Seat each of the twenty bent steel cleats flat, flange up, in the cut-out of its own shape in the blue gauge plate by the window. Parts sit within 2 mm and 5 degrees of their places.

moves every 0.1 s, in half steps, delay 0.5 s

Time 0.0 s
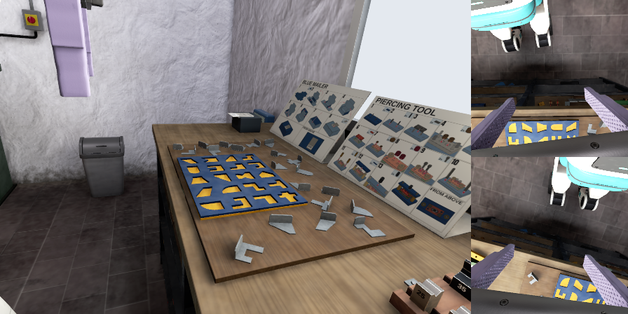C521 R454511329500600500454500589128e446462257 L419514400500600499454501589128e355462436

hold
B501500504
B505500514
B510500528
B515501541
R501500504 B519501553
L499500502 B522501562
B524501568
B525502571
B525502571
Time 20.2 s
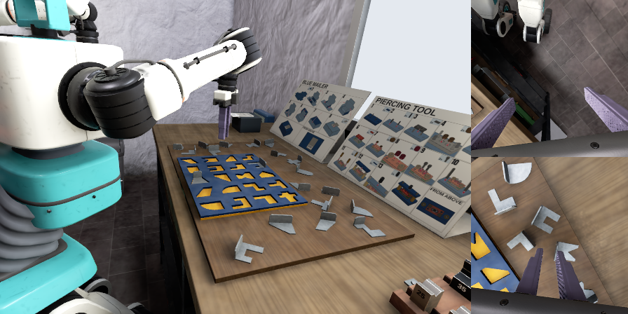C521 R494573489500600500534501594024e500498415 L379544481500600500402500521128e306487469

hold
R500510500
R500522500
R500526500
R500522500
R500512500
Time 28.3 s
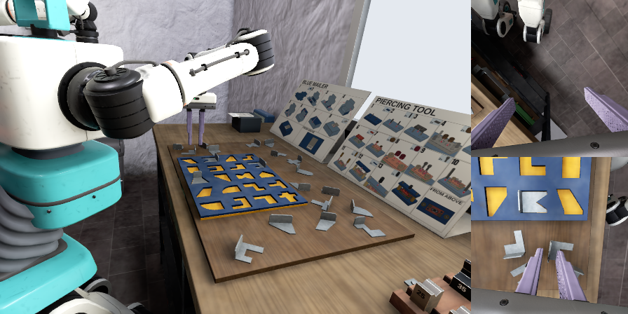C521 R469576470500600500402500479024e509498407 L379544480500600500402500521128e306487469

hold
R500500500500502500476
hold
hold
hold
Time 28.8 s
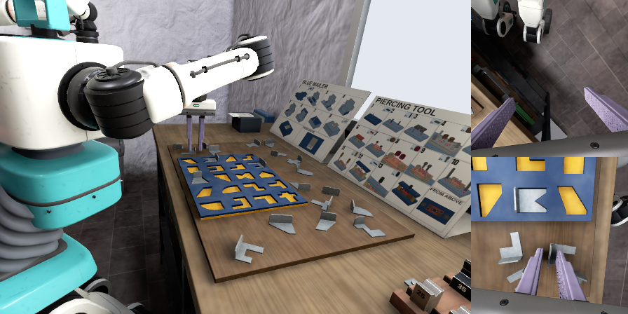C521 R469581470500600500402500480024e510500408 L379544480500600500402500521128e306487469

hold
hold
hold
hold
R500490500
R500480500
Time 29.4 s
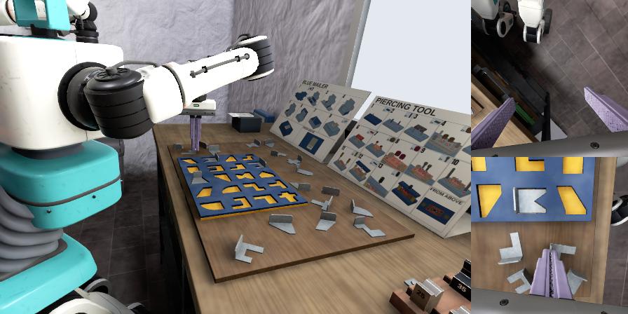C521 R469581470500600500402500480001e510500408 L379544481500600500402500521128e306487469

R500464500e498478492
R505452497e499474490
R517462487500498500500e511484480
R535480476500496500500e525494469
R564492459498492501500e542500448
R589498444500490500500e555502426
R601500434500490500500e557508411
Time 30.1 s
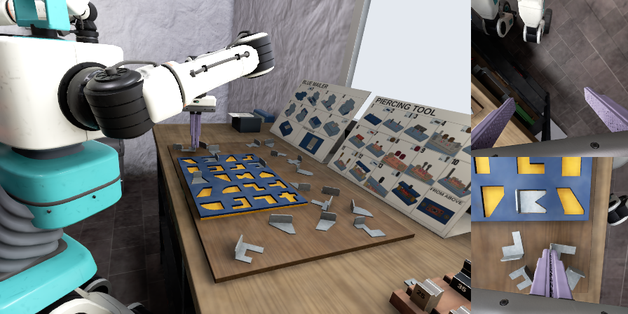C521 R469575470500600500402500480001e509496406 L379544481500600500402500521128e306487469

R605500429498490501500e552514406
R602500432498490501500e544516408
R593502438500490500500e532514417
R570506453499492498500e521516439
R546508469498496499500e511512464
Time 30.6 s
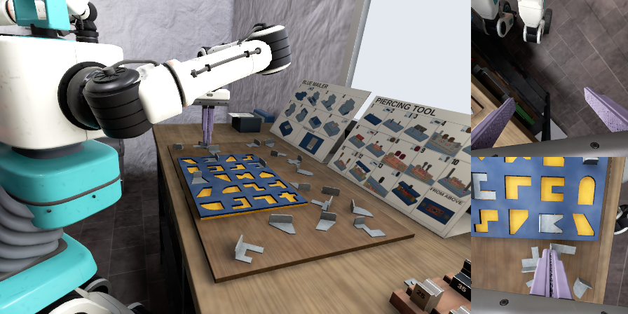C521 R486570459500600501403500474001e521496389 L379544481500600500402500521128e306487469

R523508486
R509508496
R502506499
hold
hold
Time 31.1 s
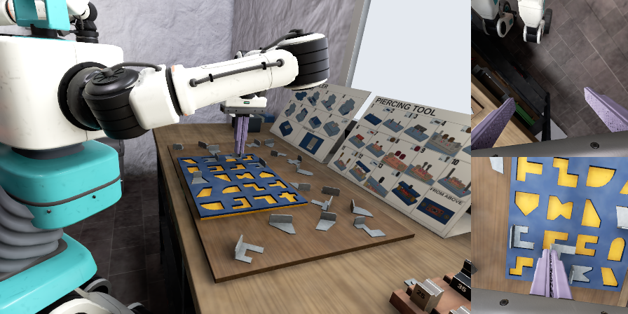C521 R510571443500600501406500466001e530500369 L379544480500600500402500521128e306487469

R500506500
R500514500500498500500
R500520500
R500520500
R500518500
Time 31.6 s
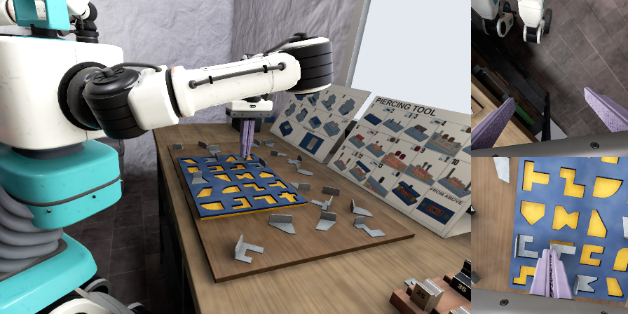C521 R512573442500600500406500466001e530501369 L379544481500600500402500521128e306487469

R500516500
R500510500
R500506500
hold
hold
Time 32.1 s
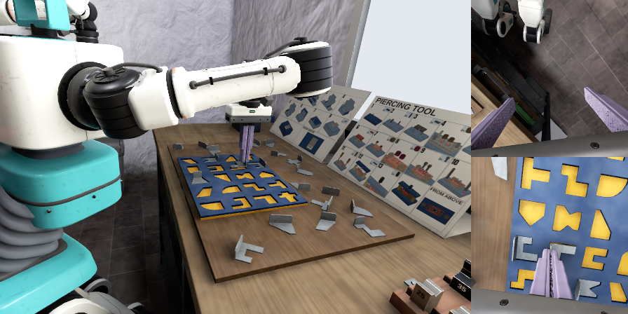C521 R512578442500600500406500465001e530503369 L379544481500600500402500521128e306487469

R500500500500500500523
hold
hold
hold
hold
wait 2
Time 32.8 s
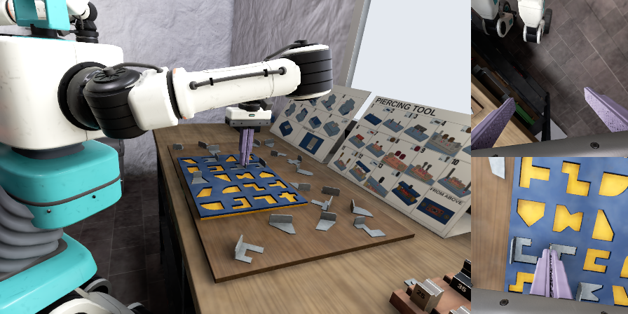C521 R512579442500600500406500465001e530504369 L379544480500600500402500521128e306487469

hold
R500492500
R500480500
R504470501500504500500
R513466501500508500500
R536478503500520500500
R559492505500532500500
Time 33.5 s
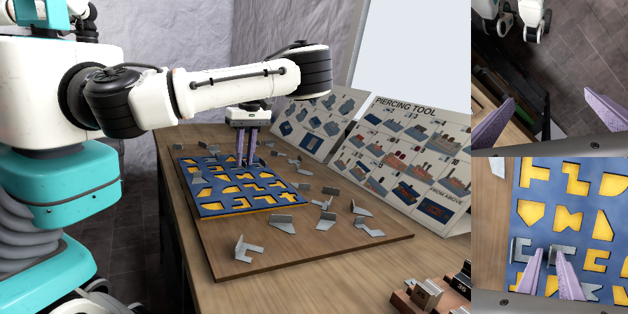C521 R512579441500600500406500465024e530503369 L379544481500600500402500521128e306487469

R578500506500544500500e501500496
R593500507500552500500e500500500
R600500509500556500500e498500509
R599502507499556498500
R595500508499552498500
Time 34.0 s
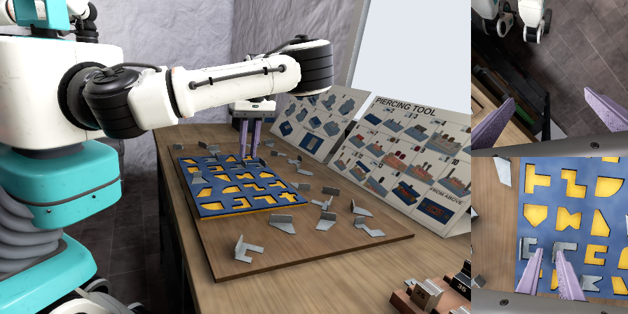C521 R518572442500600500403500476024e530502368 L379544480500600500402500521128e306487469

R586500506499548498500
R566506506501538498500
R543510505501524498500
R521512503499512498500
R507512502
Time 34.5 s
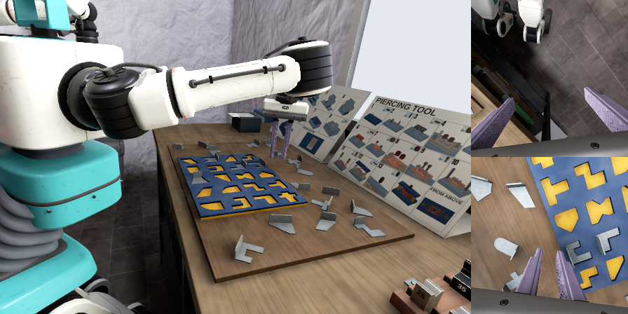C521 R544572444499600500404499526024e530503371 L379544481500600500402500521128e306487469

hold
R500502500
hold
hold
R500512500
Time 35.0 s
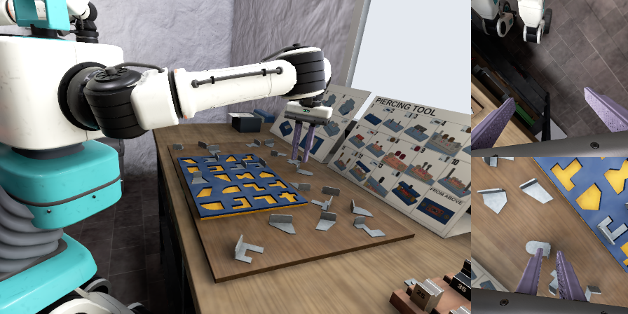C521 R557574445499600500413500550024e529505376 L379544481500600500402500521128e306487469

R500524500
R500526500
R498520501
R498512501
hold
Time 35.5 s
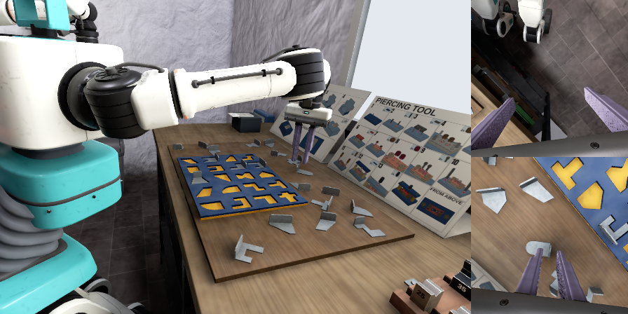C521 R557576445500600500413500550024e530506375 L379544480500600500402500521128e306487469

hold
hold
R500500500500500500476
hold
hold
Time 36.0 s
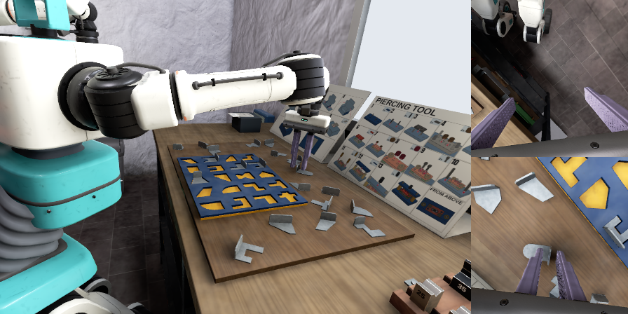C521 R557581445500600500413500550024e530508376 L379544480500600500402500521128e306487469

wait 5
R500490500
R500480500
R500464500e496480499
R496452499e495476497
R481460499500504500500e497480490
